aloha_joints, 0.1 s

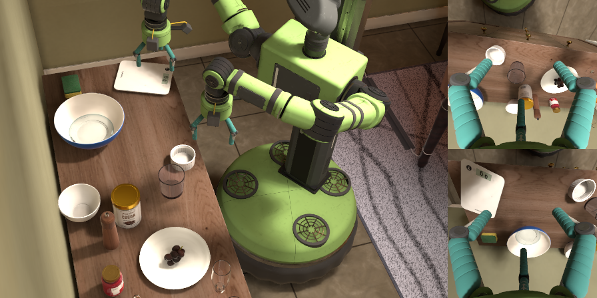R joints 27 126 -10 121 128 -91 19, 287 -393 231, 0 0 -100, 0 100 0, 102. L joints 119 0 -89 78 -61 97 -100, 406 -79 240, 0 0 -100, 0 100 0, 102. Torso joints 459. Camera 1333 575 1560, -53 -35 -77, -61 79 6
[2.081, 0.008, -1.551, 1.368, -1.073, 1.690, -1.744, 1.00, 0.477, 2.193, -0.181, 2.106, 2.227, -1.583, 0.335, 1.00, 0.459]

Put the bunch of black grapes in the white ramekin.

[2.068, 0.015, -1.563, 1.356, -1.086, 1.686, -1.760, 1.00, 0.475, 2.192, -0.181, 2.107, 2.226, -1.582, 0.335, 1.00, 0.459]
